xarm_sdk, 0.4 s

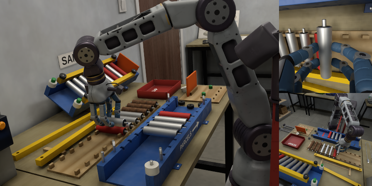R 738 181 75, -1 -22 -97, 0 97 -22, 20, tips 19 -19 145, 18 18 145, -18 18 146, -18 -19 146. Camera 205 887 434, 48 -83 -30, -88 -47 -10
arm.set_servo_cartesian([738.3, 181.3, 75.3, -167.1, -0.6, -179.9])
arm.set_gripper_position(137)
arm.move_thumb(18.6, -18.7, 145.4)
arm.move_index(18.4, 17.7, 145.4)
arm.move_middle(-18.4, 18.0, 145.7)
arm.move_ring(-18.4, -18.6, 145.9)

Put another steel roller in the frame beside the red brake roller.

arm.set_servo_cartesian([675.7, 111.4, 99.4, -177.0, -0.8, -179.7])
arm.set_gripper_position(37)
arm.move_thumb(18.4, 6.2, 133.3)
arm.move_index(18.4, -16.9, 126.9)
arm.move_middle(-18.4, -17.7, 126.1)
arm.move_ring(-18.4, 18.9, 125.0)
